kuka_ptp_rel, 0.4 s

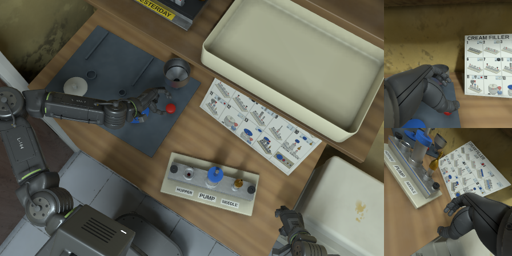R joints 120 87 -117 115 102 -56 -16, 453 -337 127, 0 0 -100, 77 64 0, 33, tips 13 17 104, 20 62 105, 5 62 105, -8 34 55, -18 32 50. L joints 106 69 -112 129 33 -46 121, 536 189 157, 37 -56 -74, -91 -39 -17, 43, tips 13 -12 104, 20 -67 105, 6 -67 105, -8 -34 55, -18 -33 50. Torso joints 724. Base. Camera 182 -125 1251, 29 17 -94, 60 -79 5

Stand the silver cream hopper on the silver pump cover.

R: PTP_REL {A1 -0.05, A2 -0.09, A3 -0.04, A4 -0.08, A5 0.02, A6 0.07, A7 -0.02}
R: GRIP(32.9)
L: PTP_REL {A1 -12.40, A2 3.03, A3 2.68, A4 -11.30, A5 -16.56, A6 8.53, A7 21.83}
L: GRIP(47.0)
L: SET_thumb({thumb_x 0.5, thumb_y 0.9, thumb_z 0.0})
L: SET_index({index_x 0.0, index_y -1.8, index_z 0.0})
L: SET_middle({middle_x 0.0, middle_y -1.8, middle_z 0.0})
